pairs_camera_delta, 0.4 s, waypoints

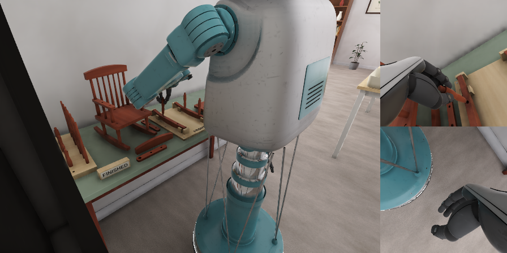R 450 258 1166, 50 87 -3, -56 34 76, 30, tips 15 24 124, 21 69 125, 4 69 125. L -141 -134 1068, -10 81 58, 84 37 -38, 8, tips 15 -36 124, 25 -59 126, 7 -59 125. Base. Camera 1260, 0 -87 -49

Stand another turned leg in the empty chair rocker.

R: position x=+0 y=+0 z=+0 grip=+1 thumb thumb_x=+0 thumb_y=+0 thumb_z=+0 index index_x=+0 index_y=+0 index_z=+0 middle middle_x=+0 middle_y=+0 middle_z=+0 | L: position x=+4 y=+6 z=+4 rotation rx=+0.3 ry=+0.1 rz=+0.2 grip=-8 thumb thumb_x=+2 thumb_y=-13 thumb_z=-4 index index_x=-2 index_y=+8 index_z=-3 middle middle_x=-1 middle_y=+7 middle_z=-3 | base forward=+0 left=+0 turn_left=+0.0
